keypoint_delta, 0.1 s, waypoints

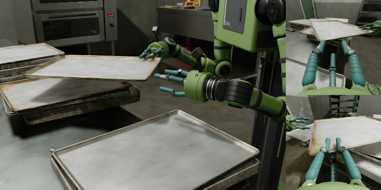R 7 270 1094, -45 3 -89, -78 -49 37, 19. L 61 268 831, -80 2 60, 52 -50 70, 50. Camera 429, 0 36 93, 100 0 0

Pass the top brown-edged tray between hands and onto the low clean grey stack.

R500501500486487506516506492 L492499506500500501501500500
